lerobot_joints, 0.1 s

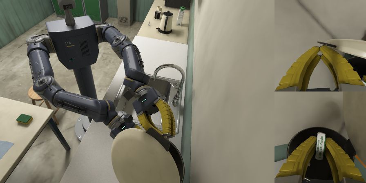R joints 92 3 -77 43 -138 35 22, 975 50 1286, 88 39 -27, 40 -92 0, 20. L joints 110 -3 -119 20 -117 20 10, 1020 69 1479, 99 -11 -1, -9 -76 -65, 0. Camera 1158 -120 1897, -58 34 -74, 46 89 5
{"right_j1.pos": 91.6, "right_j2.pos": 3.2, "right_j3.pos": -76.5, "right_j4.pos": 43.0, "right_j5.pos": -138.3, "right_j6.pos": 35.1, "right_j7.pos": 22.2, "right_grip.pos": 18, "left_j1.pos": 109.7, "left_j2.pos": -3.0, "left_j3.pos": -118.5, "left_j4.pos": 19.5, "left_j5.pos": -117.1, "left_j6.pos": 19.6, "left_j7.pos": 9.7, "left_grip.pos": 0}

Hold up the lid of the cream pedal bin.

{"right_j1.pos": 92.2, "right_j2.pos": 1.3, "right_j3.pos": -77.1, "right_j4.pos": 38.9, "right_j5.pos": -135.0, "right_j6.pos": 36.5, "right_j7.pos": 18.5, "right_grip.pos": 55, "left_j1.pos": 109.6, "left_j2.pos": -3.0, "left_j3.pos": -118.5, "left_j4.pos": 19.4, "left_j5.pos": -117.1, "left_j6.pos": 19.5, "left_j7.pos": 9.6, "left_grip.pos": 0}
